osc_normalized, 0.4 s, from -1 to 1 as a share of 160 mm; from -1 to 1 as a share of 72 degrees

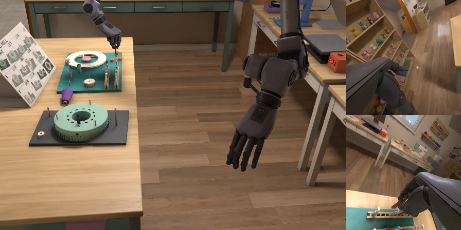R 84 -596 177, -4 5 -100, -33 94 6, 0, tips 15 39 124, 21 53 125, 5 45 63, -12 43 56, -28 40 51. L 592 425 327, 0 0 -100, -100 0 0, 96, tips 15 12 123, 26 -105 124, 5 -106 125, -16 -106 122, -40 -102 103. Base. Camera 1330 745 947, -66 -51 -55, -62 78 3

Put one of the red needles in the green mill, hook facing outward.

[0.000, 0.000, 0.000, 0.000, 0.000, 0.000, 0.99, 0.000, 0.000, 0.000, 0.000, 0.000, 0.000, 0.000, 0.000, 0.000, 0.000, 0.000, 0.000, 0.000, 0.000, 0.000, 0.000, 0.000, 0.000, 0.000, 0.000, 0.000, -1.00, 0.000, 0.000, 0.000, 0.000, 0.000, 0.000, 0.000, 0.000, 0.000, 0.000, 0.000, 0.000, 0.000, 0.000, 0.000, 0.101, -0.100, -0.001]
